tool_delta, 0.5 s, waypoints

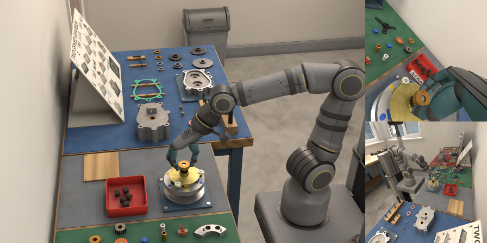R -4 870 1067, 2 100 0, -99 2 -16, 26, tips 13 20 104, 20 58 105, 5 59 105. Base. Camera 979, -1 56 83, 100 1 0

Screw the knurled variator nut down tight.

R500500500499501650483t504526491i498484495m500486495 B500500500
